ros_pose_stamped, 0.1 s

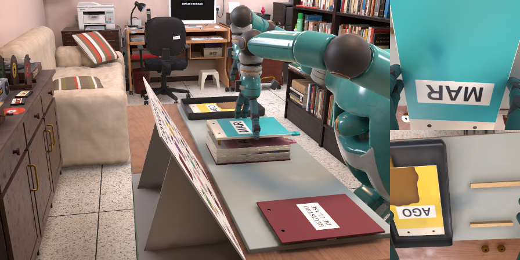R 394 -311 140, -1 0 -100, 10 100 0, 126, tips 0 -91 135, 12 90 136, -12 91 136. L 479 -23 96, 0 -1 -100, 12 99 -1, 126, tips 0 81 142, 12 -80 143, -12 -80 143. Base. Camera 932 1011 488, -26 -90 -34, -96 27 0
right_pose: {position: {x: 0.3938, y: -0.3112, z: 0.1402}, orientation: {x: -0.049, y: -0.999, z: 0.002, w: 0.004}}
right_gripper: {position: 0.1261}
right_thumb: {thumb_x: 0.0000, thumb_y: -0.0914, thumb_z: 0.1347}
right_index: {index_x: 0.0115, index_y: 0.0900, index_z: 0.1364}
right_middle: {middle_x: -0.0115, middle_y: 0.0908, middle_z: 0.1355}
left_pose: {position: {x: 0.4794, y: -0.0232, z: 0.0962}, orientation: {x: 0.059, y: 0.998, z: -0.005, w: 0.001}}
left_gripper: {position: 0.1261}
left_thumb: {thumb_x: 0.0000, thumb_y: 0.0811, thumb_z: 0.1423}
left_index: {index_x: 0.0115, index_y: -0.0797, index_z: 0.1434}
left_middle: {middle_x: -0.0115, middle_y: -0.0800, middle_z: 0.1433}
base: {forward: 0.0000, left: 0.0000, turn_left: 0.000}

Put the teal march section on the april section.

right_thumb: {thumb_x: 0.0000, thumb_y: -0.0911, thumb_z: 0.1346}
right_index: {index_x: 0.0115, index_y: 0.0904, index_z: 0.1362}
right_middle: {middle_x: -0.0115, middle_y: 0.0906, middle_z: 0.1357}
left_pose: {position: {x: 0.4789, y: -0.0237, z: 0.0943}, orientation: {x: 0.059, y: 0.998, z: -0.005, w: 0.002}}
left_thumb: {thumb_x: 0.0000, thumb_y: 0.0736, thumb_z: 0.1452}
left_index: {index_x: 0.0115, index_y: -0.0728, index_z: 0.1463}
left_middle: {middle_x: -0.0115, middle_y: -0.0749, middle_z: 0.1454}
